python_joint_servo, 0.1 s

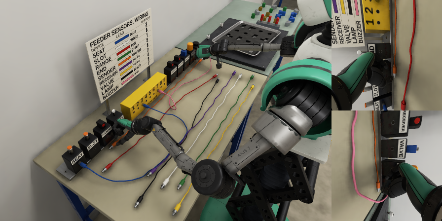R joints 26 49 -34 76 17 -32 -11, 594 -459 47, 34 -61 -71, 87 49 0, 13, tips 15 27 124, 15 67 126, 6 43 74, -10 40 67, -21 39 60. L joints 28 43 -43 85 6 -41 -2, 595 324 44, 41 57 -71, -81 59 0, 13, tips 15 -27 124, 15 -67 125, 6 -43 74, -10 -40 66, -21 -39 60. Torso joints 385. Base. Camera 55 764 840, 40 -61 -69, -84 -55 -1
right.servo_j([0.447, 0.857, -0.595, 1.321, 0.291, -0.561, -0.194])
right.gripper.move(0.013)
right.move_thumb(0.015, 0.027, 0.124)
right.move_index(0.015, 0.067, 0.126)
right.move_middle(0.006, 0.043, 0.074)
right.move_ring(-0.010, 0.040, 0.067)
right.move_little(-0.021, 0.039, 0.060)
left.servo_j([0.491, 0.753, -0.752, 1.488, 0.103, -0.712, -0.033])
left.gripper.move(0.013)
left.move_thumb(0.015, -0.027, 0.124)
left.move_index(0.015, -0.067, 0.125)
left.move_middle(0.006, -0.043, 0.074)
left.move_ring(-0.010, -0.040, 0.066)
left.move_little(-0.021, -0.039, 0.060)
torso.move(0.385)
base.move(0.000, 0.000, 0.000)

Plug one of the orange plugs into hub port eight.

right.servo_j([0.444, 0.848, -0.594, 1.313, 0.275, -0.555, -0.189])
right.move_ring(-0.010, 0.040, 0.066)
left.servo_j([0.491, 0.744, -0.751, 1.481, 0.093, -0.718, -0.026])
left.move_index(0.016, -0.066, 0.125)
left.move_middle(0.006, -0.043, 0.075)
